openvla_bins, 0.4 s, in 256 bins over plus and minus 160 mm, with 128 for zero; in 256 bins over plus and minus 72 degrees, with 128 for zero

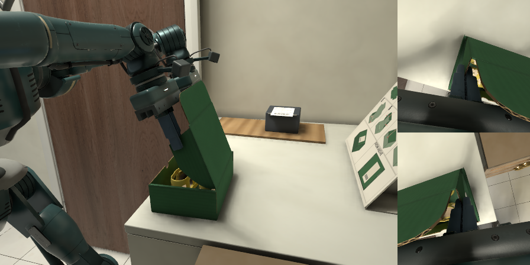R -43 21 592, 38 90 21, -35 35 -87, 1. L 9 -38 763, 37 90 23, -18 31 -93, 1. Base. Camera 382, -3 -94 -33

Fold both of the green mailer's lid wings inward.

107 151 143 116 137 95 3 107 151 143 119 143 96 9 128 128 128
